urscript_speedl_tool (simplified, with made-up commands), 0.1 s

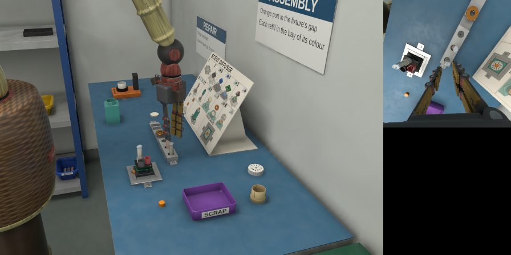R -60 562 1081, 0 100 0, 68 0 74, 29. Base. Camera 670, 0 45 89, 100 -1 0

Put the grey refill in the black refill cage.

speedl(in_tool([-0.009, 0.004, 0.074, 0.01, 0.00, -0.04]), a=5)
rq_move(200)
set_base([0.000, 0.000, 0.00])
